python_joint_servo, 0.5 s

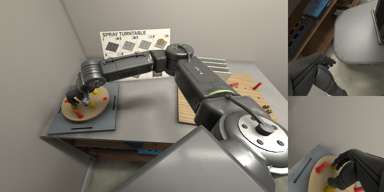R joints 82 29 -88 107 61 -54 34, 498 44 964, 5 7 -100, 62 78 8, 27, tips 12 20 104, 20 60 106, 5 59 105, -8 34 56, -18 33 50. L joints 13 35 -106 62 -12 -19 64, 110 258 431, -30 35 -89, -57 68 46, 81, tips 13 10 103, 18 -89 104, 3 -90 105, -11 -90 102, -24 -88 86. Torso joints 712. Base. Head -32 52. Camera 117 -38 1375, 52 -33 -79, -53 -85 0
right.servo_j([1.433, 0.503, -1.533, 1.876, 1.063, -0.940, 0.599])
right.gripper.move(0.027)
right.move_thumb(0.012, 0.020, 0.104)
right.move_index(0.020, 0.060, 0.106)
right.move_middle(0.005, 0.059, 0.105)
right.move_ring(-0.008, 0.034, 0.056)
right.move_little(-0.018, 0.033, 0.050)
left.servo_j([0.221, 0.616, -1.843, 1.074, -0.214, -0.334, 1.126])
left.gripper.move(0.081)
left.move_thumb(0.013, 0.010, 0.103)
left.move_index(0.018, -0.089, 0.104)
left.move_middle(0.003, -0.090, 0.105)
left.move_ring(-0.011, -0.090, 0.102)
left.move_little(-0.024, -0.088, 0.086)
torso.move(0.712)
base.move(0.000, 0.000, 0.000)
head.move(-0.562, 0.903)

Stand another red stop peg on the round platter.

right.servo_j([1.445, 0.887, -1.501, 2.054, 1.066, -0.977, 0.668])
right.move_thumb(0.013, 0.019, 0.104)
right.move_little(-0.018, 0.033, 0.049)
left.servo_j([0.224, 0.620, -1.845, 1.084, -0.211, -0.338, 1.124])
torso.move(0.711)
